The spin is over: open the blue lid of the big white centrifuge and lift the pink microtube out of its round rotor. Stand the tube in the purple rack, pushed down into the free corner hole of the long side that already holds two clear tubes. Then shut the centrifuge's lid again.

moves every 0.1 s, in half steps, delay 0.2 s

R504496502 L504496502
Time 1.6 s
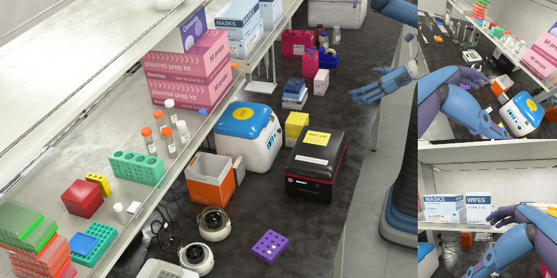C538 R624708759431558456430462560116t515473639i523611642m506611642r489611637e705763861 L600708575446546570571480568116t515527639i523389642m506389642r489389637e735754511

hold
Lr500512501
R504498502 Lr499550491
Li501500500r500572464
Lr502562437
Lr502529445
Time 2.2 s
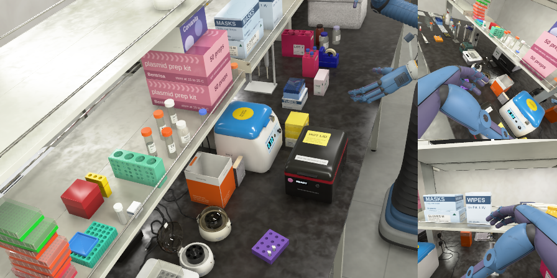C538 R625708759431558456430462560116t515473639i523611642m506611642r489611637e705763861 L600708575446546570571480568116t515527639i523389642m506389642r489423634e735754511

hold
Lr501500491
hold
L492508501500498498500t500497501i500504500m500504500
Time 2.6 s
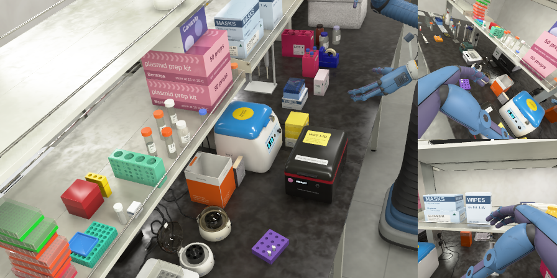C538 R625708759431558456430462560116t515473639i523611642m506611642r489611637e705763861 L600708575446546570571480568116t515527639i524389642m506389642r491469572e735754511

L474528503502496496500t500493502i500507500m500507500
L472528503t500490502i500510500m500510500
L488512503t500489502i500510500m500511500
Lt500491503i500511500m500511500
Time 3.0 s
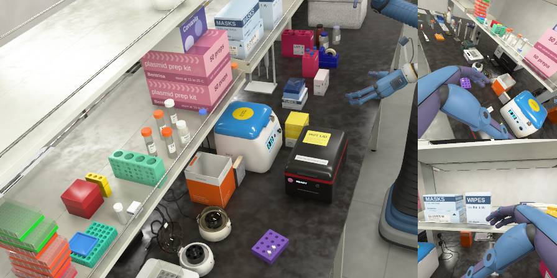C538 R625708759431558456430462560116t515473639i523611642m506611642r489611637e705763861 L596712575446547570570478569113t515523640i524395642m506394642r491469571e734753511

Lt500490502i500511500m500511500
Lt500491500i500511500m500510500
Li500505500m500505500
Lt500500497i500503500m500504500
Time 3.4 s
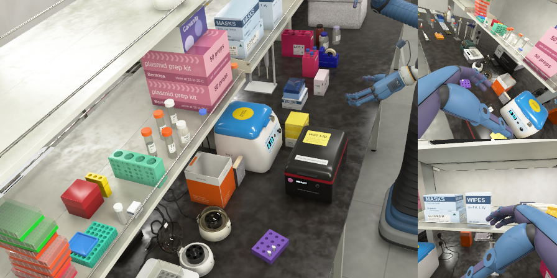C538 R625708759431558456430462560116t515473639i523611642m506611642r489611637e705763861 L596713575446547570569478569085t515509645i524409642m506409642r491469571e733753511

L504494502i500501500
L506492501
Lt500495499
Lt500495501
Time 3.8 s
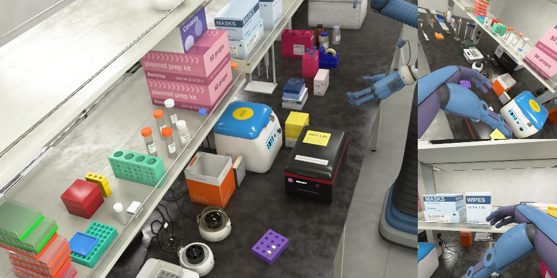C538 R624708759431558456430462560116t515473639i523611642m506611642r489611637e705763861 L596713575446547570569478569080t515509642i524413642m506414642r491469571e733753511

Li500502500m500502500r500500499
Lt500499500i500501500m501500500r499500500
L500498502t500499500m500499500r500500501
L494506503500500498500i500499500m500499500r500500501e488502499
L484518504500498496500e478512496
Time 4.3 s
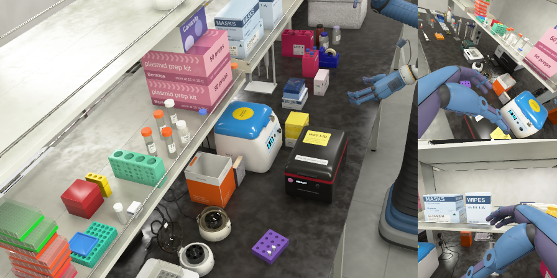C538 R625708759431558456430462560116t515473639i523611642m506611642r489611637e705763861 L596713575446547570569478569074t515504642i524415642m506415642r491469570e733753511

L471532507500496496500e467516495
L459546512499496494500e455516496
L449558515499494492500e449522495
L442570522499494492500e439528496
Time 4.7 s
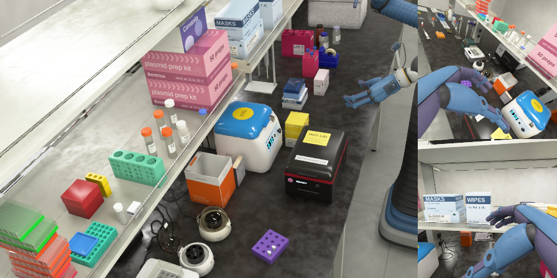C538 R625708759431558456430462560116t515473639i523611642m506611642r489611637e705763861 L592717576446548569568477570074t515503642i524414642m506414642r491469571e729755510

L435578529497492490500e427530497
L429584537497492490500e420530500
L426588548495492492500e412530505
L425592558493492493500e406526509
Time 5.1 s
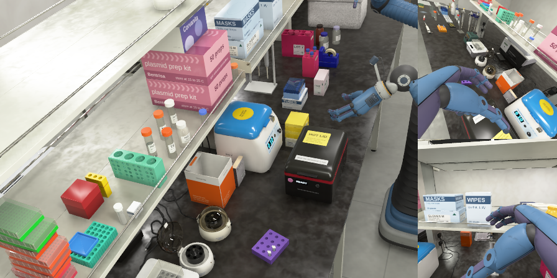C538 R625708759431558456430462560116t515473639i523611642m506611642r489611637e705763861 L579733580446552566563473573074t515503642i524414642m506414642r491469571e716760510

L426592568491492493500e399526514
L429588577489492495500e394522521
L434584585488494499500e398514524
L441580590486494501500e398512528
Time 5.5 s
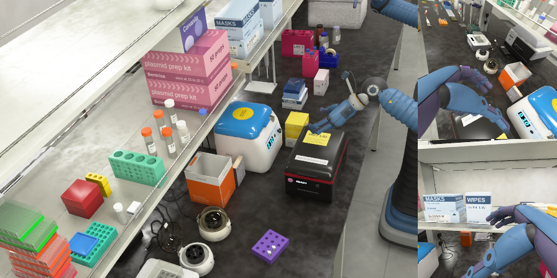C538 R624708759431558456430462560116t515473639i523611642m506611642r489611637e705763861 L562753591446558561558473577074t515503642i524414642m506414642r491469571e697766512

L447572594486494503500e397512533
L453566597486496505500e399506538
L461556596485498508500e405502540
L469548594485498510500e412500543
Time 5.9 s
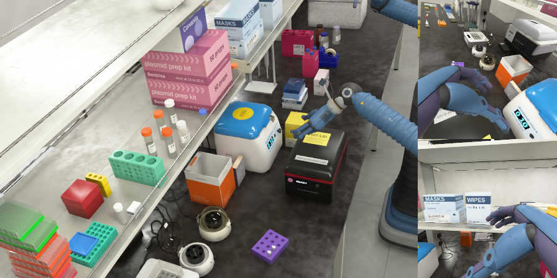C538 R625708759431558456430462560116t515473639i523611642m506611642r489611637e705763861 L549772610443563553554480582074t515503642i524414642m506414642r491469571e675769518

L477540591487500511500e420500542
Re496502498 L482532584489500513500e430494541
Re496502498 L488524576491500513500e438492538
L490518565491502513500e443492536
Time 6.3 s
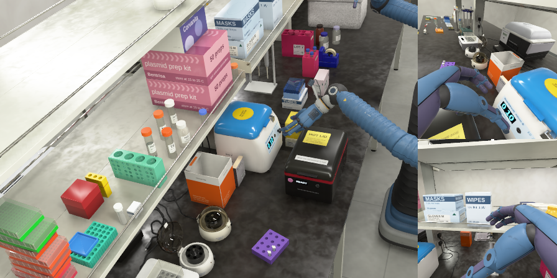C538 R624708759431558456430462560116t515473639i523611642m506611642r489611637e705763861 L541783629439564546555492583074t515503642i524414642m506414642r491469571e657769527

L493514555493502511500e453494531
L497508547495502509500e462494526
L501504534497502506500e470494521
L502502520e481496514
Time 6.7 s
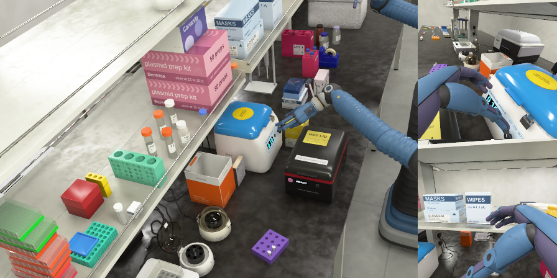C538 R624708759431558456430462560116t515473639i523611642m506611642r489611637e705763861 L538789643434562543556502583074t515503642i524414642m506414642r491469571e645768534

L503498510e490498505
Le494500505
hold
L502494502
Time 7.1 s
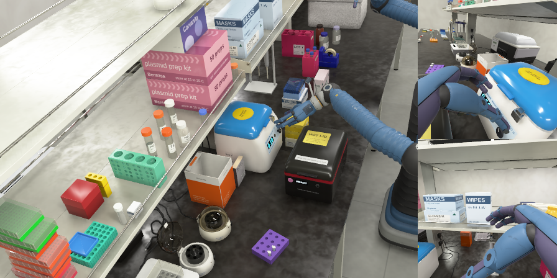C538 R625708759431558456430462560116t515473639i523611642m506611642r489611637e705763861 L537790648432560542556505583074t515503642i524414642m506414642r491469571e642767537

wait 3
L504496500
hold
hold
L502498502500500502500
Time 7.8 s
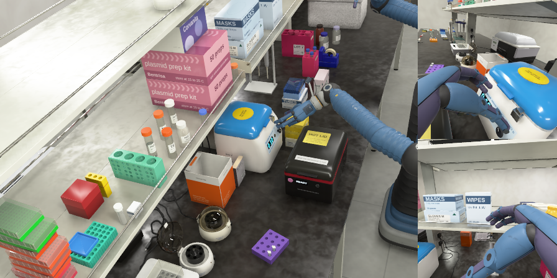C538 R625708759431558456430462560116t515473639i523611642m506611642r489611637e705763861 L537790648432560542556505583074t515503642i524414642m506414642r491469571e642767537

L497512510500500504500
L492528519503500506500
L488538525505498508500
L486540525505498510500
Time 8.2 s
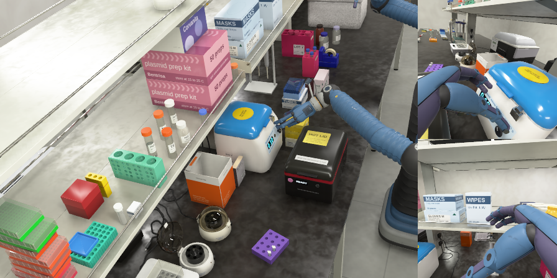C538 R625708759431558456430462560116t515473639i523611642m506611642r489611637e705763861 L537792649431559543556506583074t515503642i524414642m506414642r491469571e641767537

L482526522
L477508514
L483492510
L493486507
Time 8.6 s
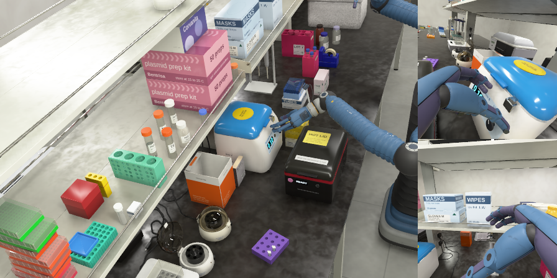C538 R624708759431558456430462560116t515473639i523611642m506611642r489611637e705763861 L532799654428555543555506583074t515503642i524414642m506414642r491469571e637769541

L496476504e492488505
L498464502500502500500
L496448500498508500500
L494436501494514501500
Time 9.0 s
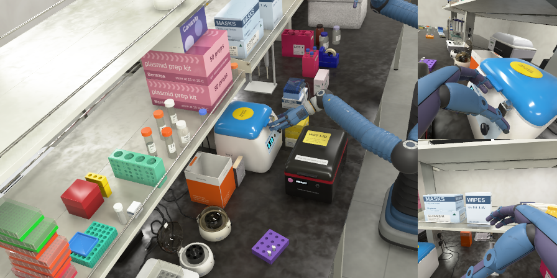C538 R625708759431558456430462560116t515473639i523611642m506611642r489611637e705763861 L530797655429555544555506583074t515503642i523414642m506414642r491469571e635768542

L488428501492520503500
R502498502 L480424502492528503500i502498500
L472426503492532505500
L464428504493536507500i502498500
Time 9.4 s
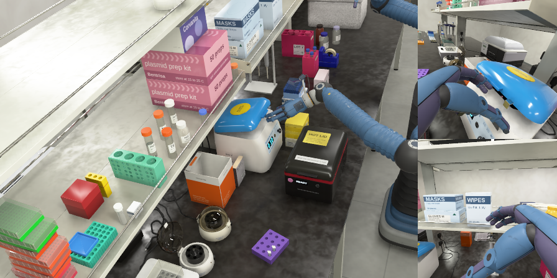C538 R625708759431558456430462560116t515473639i523611642m506611642r489611637e705763861 L528784655433556549564509576073t515503642i523415642m506414642r491469571e637766541

L453440509491536507500
L443448512493536509500e489488511
L436460519493532511500e480486518
L432472521495526513500i501498501e471488527
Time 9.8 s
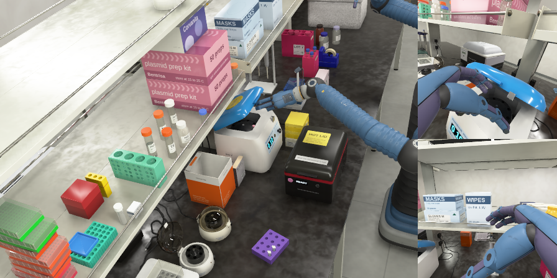C538 R624708759431558456430462560116t515473639i523611642m506611642r489611637e705763861 L520771657445557561580516557074t515503642i524414642m506414642r491469571e639764539

L430490525497518510500e463490534
L430502527499510510500
L437508528499506506500
L442518526
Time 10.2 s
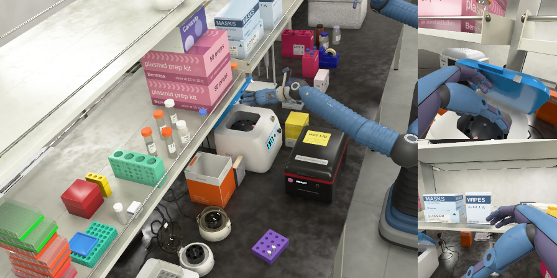C538 R624708759431558456430462560116t515473639i523611642m506611642r489611637e705763861 L505768662452556568587524542074t515503642i524414643m506414642r491469571e633762544

L456516523500500502500i500499499
L470514517
L485506508
Li500498500
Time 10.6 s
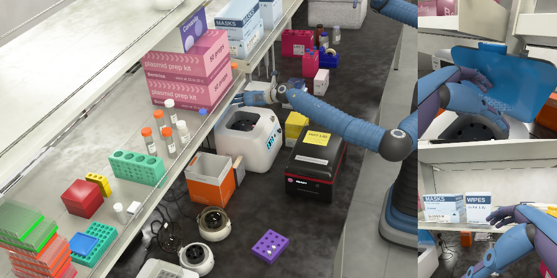C538 R624708759431558456430462560116t515473639i523611642m506611642r489611637e705763861 L493772667452555569588526541073t515503642i524414642m506414642r491469571e626761552

hold
Li500498500
L504498500t500498500i500501500m500502500
L516500494492498499500t500495501i500505500m500505500
L527504485483496496500t500492501i500509500m500508500
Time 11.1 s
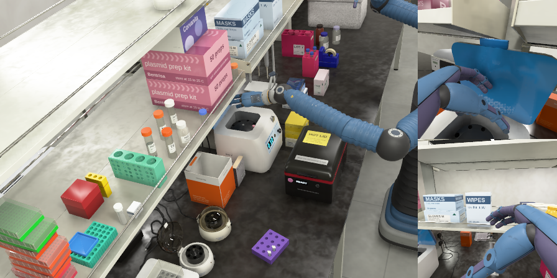C538 R625708759431558456430462560116t515473639i523611642m506611642r489611637e705763861 L492773668452555569588526541073t515503642i524414642m506414642r491469571e624762554

L542506476475494492500t500490501i500511500m500510500e515486486
L549508469469492491500t500489501i500511500m500511500e515484486
L547508471469488489500t499489501i500511500m500511500e511484491
L540512476473484487500t499494500i500510500m500511500e500486502
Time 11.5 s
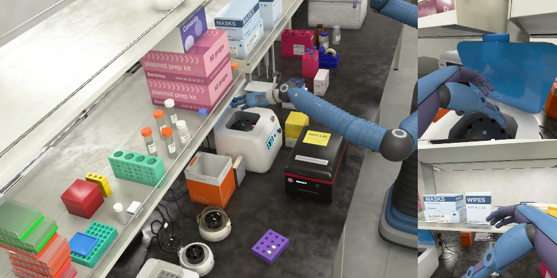C538 R624708759431558456430462560116t515473639i523611642m506611642r489611637e705763861 L498775663452565559587528540053t515492644i524425642m506424642r491469571e626760552

L531512487476480484500t500495500i500505500m500505500e487486515
L523510494480478482500t500499500i499500500m500501500
L518512496482474480500t500492501i499503500m500503499r500500498
L514510499482472480500t500499500i500501500m500502500r500500499
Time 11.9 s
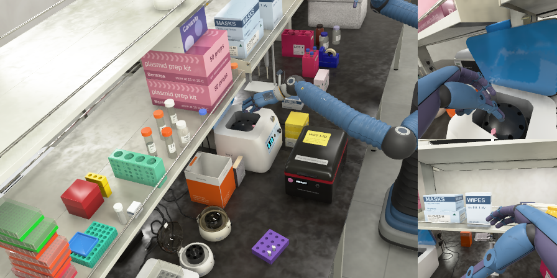C538 R624708759431558456430462560116t515473639i523611642m506611642r489611637e705763861 L505779658453579539584528546033t515483644i524435642m506435642r491469571e628757551

L514510501484472480500t500496500m500502499
L514510499484474480500t501490500i500504499m500505499r500499498
L514510499484474480500t500501500i500501500m500500501r500500501
L512510499484472480500t500503500m500499501
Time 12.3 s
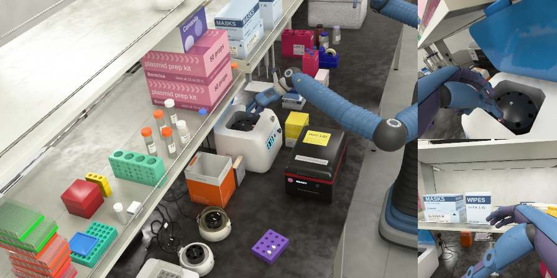C538 R624708759431558456430462560116t515473639i523611642m506611642r489611637e705763861 L508783655459589521578522559027t515479645i524436642m506437641r491469570e622754557

L510508501486476483500
L508504501489482487500
L506500501
hold
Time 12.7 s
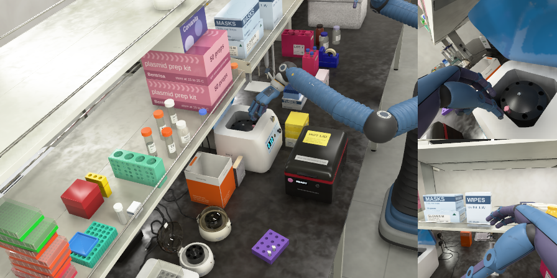C538 R624708759431558456430462560116t515473639i523611642m506611642r489611637e705763861 L510786654469595505569519570027t515480645i524437642m506437642r491469571e616750566

L504496500
hold
L502498502
L495502507498496496500e488490521
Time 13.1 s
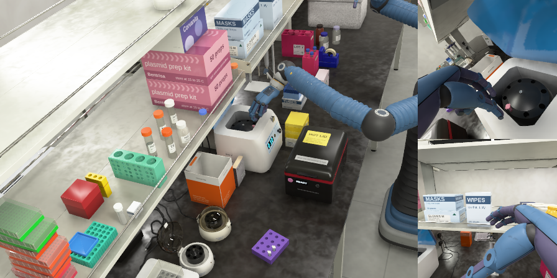C538 R625708759431558456430462560116t515473639i523611642m506611642r489611637e705762861 L511787654471596503568519571028t515480645i524437642m506437642r491469571e615750568

L487510507497494492500
L479518510495492488500
L477524510494490484500
L483526510495494486500
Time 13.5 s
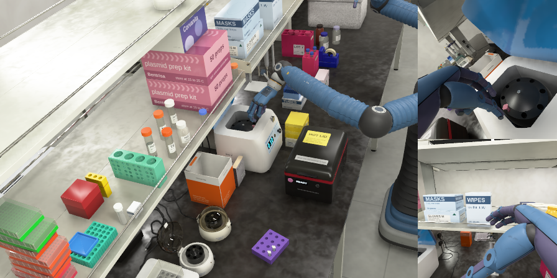C538 R624708759431558456430462560116t515473639i523611642m506611642r489611637e705763861 L509789654474597500566517573028t515480645i524437642m506437642r491469571e613748571

L492526505495498488500
L500526500495498490500
L504524502495500490500
L502520502495500492500
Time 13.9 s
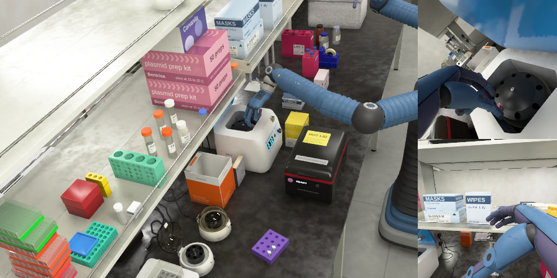C538 R624708759432558456430462560116t515473639i523611642m506611642r489611637e704762861 L506796656484599496565514575028t515480645i524437642m506437642r491469571e609749579

L502514502497500494500
hold
L504498500
Lt500499500i500501500m500502500
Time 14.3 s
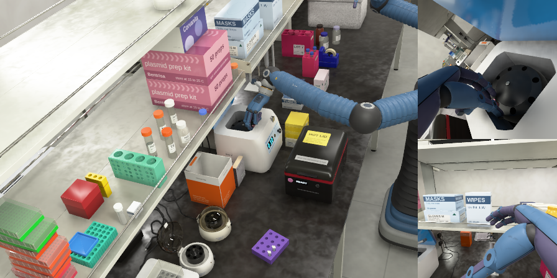C538 R624708759431558456430462560116t515473639i523611642m506611642r489611637e705762861 L506801656490599493566512574028t515480645i524437642m506437642r491469571e607750581

Lt500496500i500504501m500505500
Lm500505500
Lt500496500i500505500m500505500
Lt500496500i500506500m500505500
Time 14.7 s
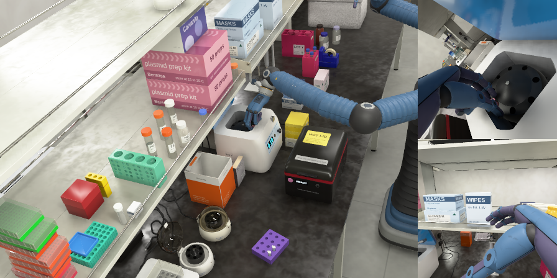C538 R624708759431558456430462560116t515473639i523611642m506611642r489611637e705762861 L506800656490599493566512574023t515478645i524440643m506440642r491469571e607750581

Li500506500m500505500
Lt500496500i500506500m500505500
Lt500497499i500506499m500505499
Lt500497499i500506499m500505499
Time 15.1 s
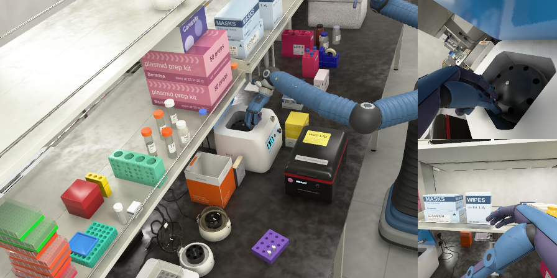C538 R624708759431558456430462560116t515473639i523611642m506611642r489611637e705762861 L506801655490599493566512574013t515474645i524446643m506446642r491469571e607750581

Lt500501500i500501500m500501500
Lt500497500i499501499m500502499r500500499
Lt500492500i499503498m500503498r500500496
Lt501488500i499505498m500504498
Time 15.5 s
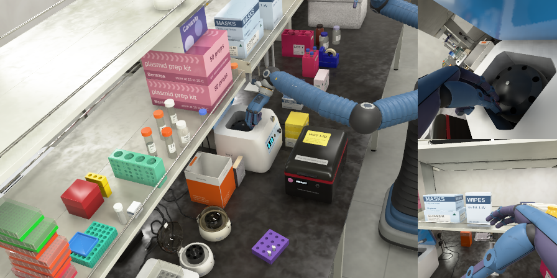C538 R624708759431558456430462560116t515473639i523611642m506611642r489611637e705762861 L506800655490599493566512574008t515473644i524450643m506449642r491469571e607750581

L502490502t501490500m500504498r500500496
L502480502t501491499i498506498m500507497r500499496e497488510
L504470502i498507498
L504460502498504504500r500499496
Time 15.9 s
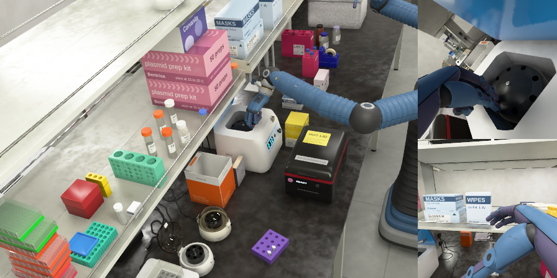C538 R624708759431558456430462560116t515473639i523611642m506611642r489611637e705762861 L506800656490599493566512574003t515469645i524451642m506449642r491469566e607750581

L506452501497512512500r500499497
L508446499498518520500
L510444497498522524500r500499497
L514448497496524524500
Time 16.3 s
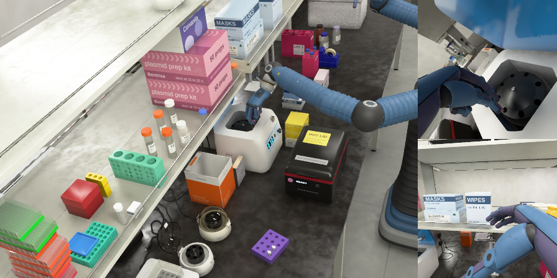C538 R624708759431558456430462560116t515473639i523611642m506611642r489611637e704762861 L506792656484598493569517570003t515469644i524452643m507450642r491467561e609747580

L532462481496524522500e536502442
L551476467498524520500r500498498
L555486462498522516500
L543490470497516512500
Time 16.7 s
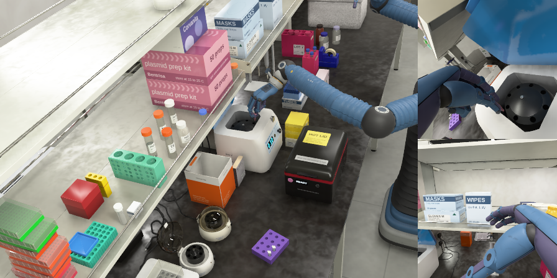C538 R624708759432558456430463560116t515473639i523611642m506611642r489611637e704762861 L510783653466594495576531557003t515469644i524452643m507450642r491466559e615747569

L525492485499508506500
hold
hold
hold
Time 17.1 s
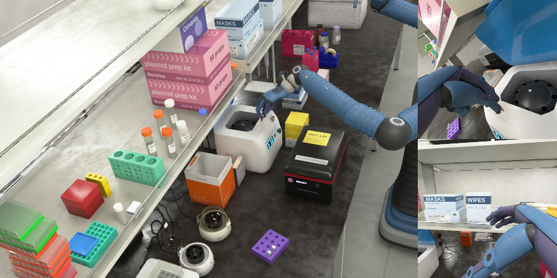C538 R625708759431558456430462560116t515473639i523611642m506611642r489611637e705763861 L516782648459591498579537549003t515469644i524452643m507450642r491464557e624751556

hold
hold
L504496476500504500500
L503496447500508498500
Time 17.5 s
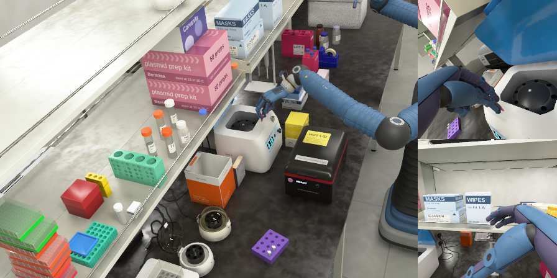C538 R624708759431558456430462560116t515473639i523611642m506611642r489611637e705763861 L516782648459591498579537549003t515469644i524452643m507450642r491464557e624751556

L504496417498512498500e549520445
L506496401496514496500
L507496393498516496500
L506496395498516496500t499492500
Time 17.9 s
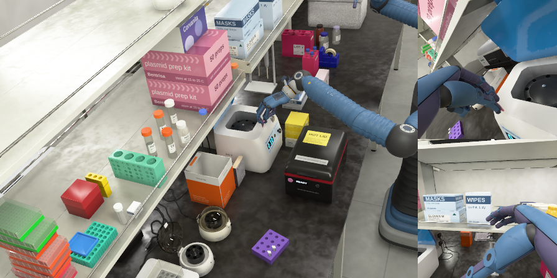C538 R624708759431558456430462560116t515473639i523611642m506611642r489611637e705762861 L516782635460592499582536543003t515469644i524452643m507450642r491464557e630754548

L505496393498516496500
L505496393496516496500
L505496393496516496500
L505496393498514496500
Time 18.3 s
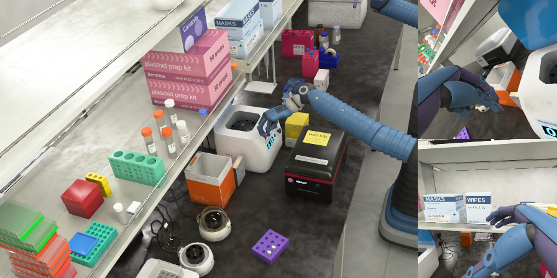C538 R624708759431558456430462560116t515473639i523611642m506611642r489611637e705763861 L517782612463593501588534532003t514469644i524452643m507450642r491464557e644761535

L505496393498514496500
L505498393496516496500
L505498393496516496500t501491500
L506500395498516496500
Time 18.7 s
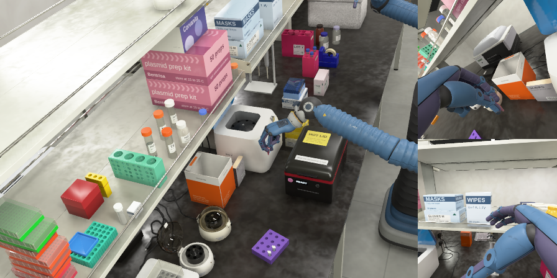C538 R624708759431558456430462560116t515473639i523611642m506611642r489611637e705763861 L517783589466594503592532521003t514469644i524452643m507450642r491464557e657768527

L504506397498514496500e533522485
Re496504496 L504512401496514496500e525524487
L505524405496516496500
L505528409496516496500
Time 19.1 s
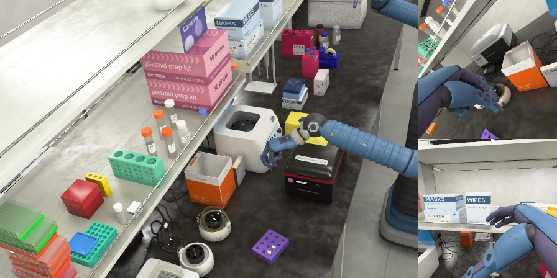C538 R625708759431558456430462560116t515473639i523611642m506611642r489611637e705763862 L518785566470595504595530510003t514469645i524452643m507450642r491464557e666772522

L507544411495516494500
L506550415496516496500
L506558419498516496500
L504566423498516496500
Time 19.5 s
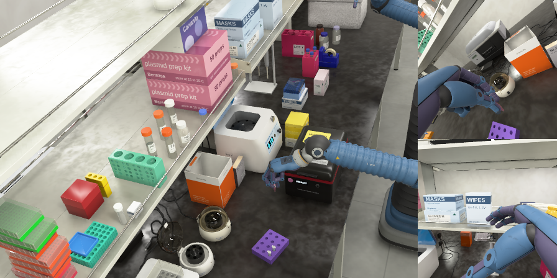C538 R625708759431558456430462560116t515473639i523611642m506611642r489611637e705763862 L518793546474596504596526497003t514469645i524452643m507450642r491464557e671776519

L505568425496516496500e498510502
L505566427496516496500
L506554439498512496500
L506544455498508496500
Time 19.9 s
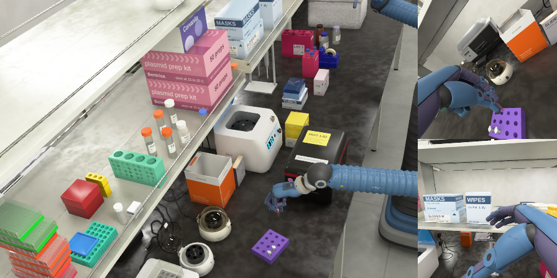C538 R624708759431558456430462560116t515473639i523611642m506611642r489611637e705763862 L519808530477597505596523485003t514469645i524452643m507450642r491464557e674778518

L504520478498506498500
L503502494498502500500
hold
hold
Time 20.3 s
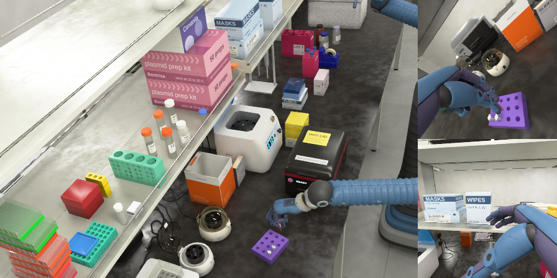C538 R624708759431558456430462560116t515473639i523611642m506611642r489611637e706763862 L519816521480598505595521479003t514469645i524452643m507450642r491464557e673778519

L504504502500500502500
L506516499502500504500
L506528499504500504500
L508534499507500505500
